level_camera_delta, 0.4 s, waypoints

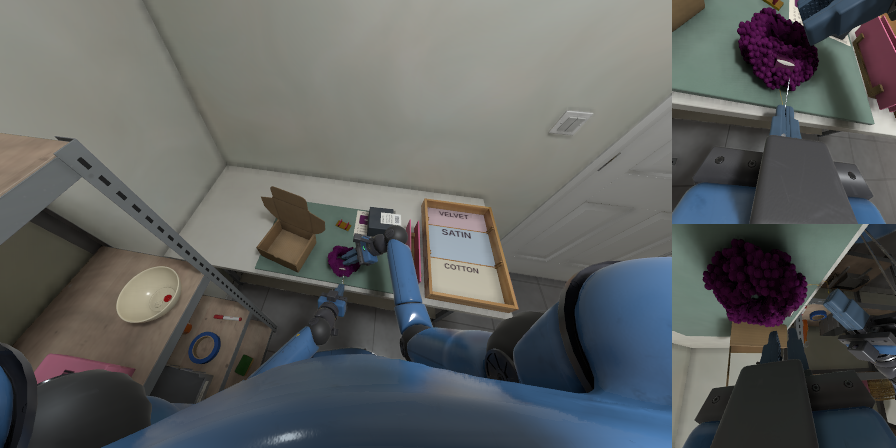R 42 786 382, -69 72 -2, 14 11 -98, 14. L 20 859 295, 32 55 77, 95 -20 -26, 0. Base. Head -7 55. Camera 896, 0 82 57, 100 0 0

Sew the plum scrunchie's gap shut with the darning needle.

R501504507538428476500 L500500500500500500499 B500500500 E500500
